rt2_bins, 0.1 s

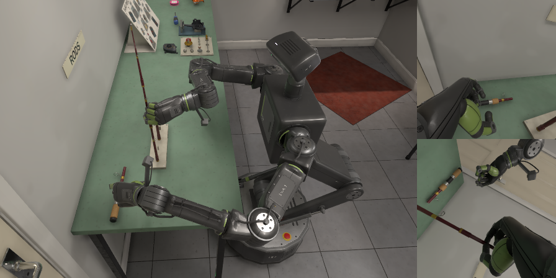R 557 72 1076, 84 -49 -22, 50 87 -1, 0, tips 18 37 106, 19 53 108, 7 45 63, -10 42 56, -22 42 51. L 615 264 934, 0 -70 -71, -100 0 0, 19, tips 17 -23 107, 17 -70 107, 6 -43 74, -10 -40 66, -21 -39 60. Base. Camera 408 835 1741, -6 -68 -73, -100 8 1

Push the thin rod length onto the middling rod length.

0 128 128 127 128 128 128 254 128 129 127 128 127 126 128 128 128 128 128 128 128 128 128 128 128 128 128 128 128 205 128 128 128 128 128 128 128 128 128 128 128 128 128 128 128 128 128 128
